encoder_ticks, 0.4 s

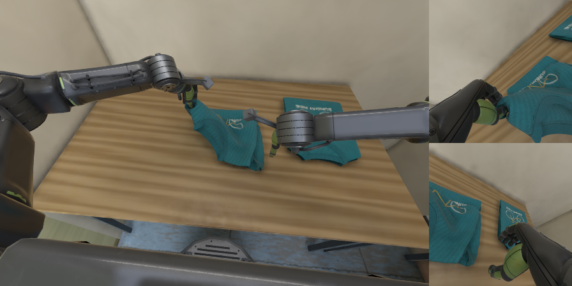R joints 95 40 -110 126 -131 89 -64, 436 -157 163, 0 0 -100, 91 -41 0, 58, tips 15 11 125, 21 83 126, 4 83 125, -13 84 121, -28 86 109. L joints 85 40 -92 101 51 -66 63, 567 137 192, 4 0 -100, -99 11 -4, 1, tips 17 -43 123, 20 -62 125, 4 -56 127, -12 -52 121, -28 -54 109. Torso joints 469. Base. Head 6 54. Camera 97 7 627, 58 6 -82, 10 -100 0
3127,2500,796,3484,552,3066,1322,58,15,11,125,21,83,126,4,83,125,-13,84,121,-28,86,109,3020,2504,1006,3194,2629,1302,2766,1,17,-43,123,20,-62,125,4,-56,127,-12,-52,121,-28,-54,109,469,0,0,2048,2112,2667

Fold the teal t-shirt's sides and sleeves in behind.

3129,2501,797,3485,554,3067,1321,58,15,10,125,21,83,126,4,83,126,-13,84,121,-28,85,109,3050,2453,1021,3089,2676,1296,2720,0,21,-81,100,20,-42,116,5,-39,119,-12,-52,121,-28,-54,109,468,0,0,2048,2112,2667
